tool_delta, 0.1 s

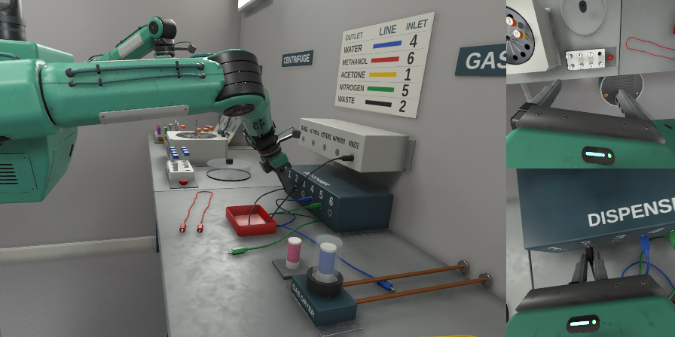R 125 306 993, 47 87 15, 31 0 -95, 14. L -290 51 1193, 10 99 1, 6 0 -100, 110. Base. Camera 360, 1 25 97, 100 -6 0

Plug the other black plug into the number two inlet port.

R511500506500501500486 L501500500500500500500 B500500500
